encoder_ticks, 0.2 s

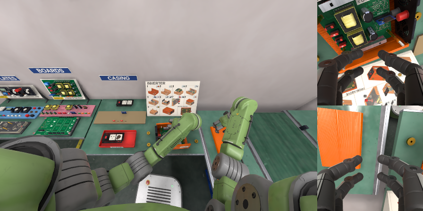R joints 23 -15 78 46 127 139 1, 469 -363 954, 0 1 -100, -21 98 1, 26, tips 19 -21 146, 18 21 146, -18 21 146, -18 -21 146. L joints -47 -4 46 72 104 137 68, 457 -58 949, 35 21 -91, 10 96 26, 25, tips 18 21 147, 18 -20 146, -18 -20 146, -18 20 146. Torso joints 768. Base. Head 7 52. Camera 108 7 1608, 61 7 -79, 12 -99 0
2313,1872,2930,2574,3493,3634,2064,26,19,-21,146,18,21,146,-18,21,146,-18,-21,146,1514,1999,2576,2869,3228,3604,2820,25,18,21,147,18,-20,146,-18,-20,146,-18,20,146,768,0,0,2048,2126,2636

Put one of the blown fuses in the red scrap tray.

2334,1903,2914,2557,3496,3622,2050,26,19,-22,147,18,21,146,-18,21,146,-18,-22,147,1433,2060,2516,2852,3182,3607,3007,26,18,21,147,18,-20,146,-18,-20,146,-18,21,146,768,0,0,2048,2125,2636
